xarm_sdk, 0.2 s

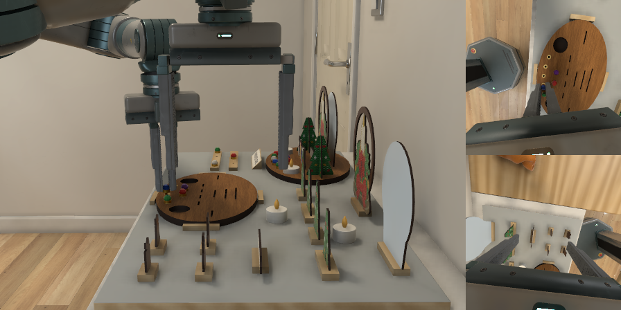R 496 -447 176, 0 0 -100, -91 42 1, 128. L 502 -137 56, 0 0 -100, 98 -17 0, 13. Camera 247 -1041 343, 39 89 -24, 92 -40 -2
right.set_servo_cartesian([495.9, -446.9, 176.0, 179.7, 0.0, -115.0])
right.set_gripper_position(850)
left.set_servo_cartesian([502.4, -136.9, 56.2, -180.0, 0.0, 80.0])
left.set_gripper_position(84)

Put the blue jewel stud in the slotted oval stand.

left.set_servo_cartesian([502.5, -137.1, 48.0, -180.1, 0.1, 80.0])
left.set_gripper_position(0)
